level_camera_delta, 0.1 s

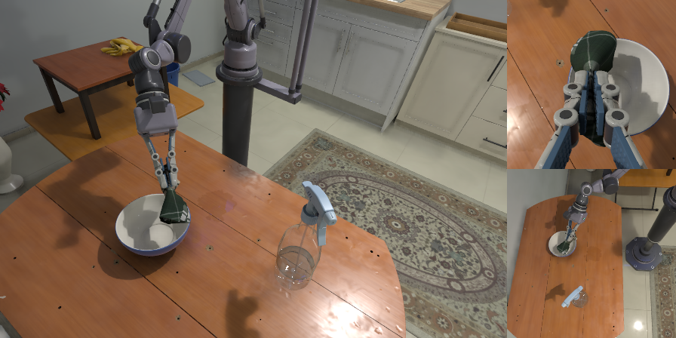R -137 438 443, 25 70 -66, -93 -1 -36, 5. Camera 1377, 5 67 74, 100 -8 0

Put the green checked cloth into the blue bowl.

R478519480499509500498
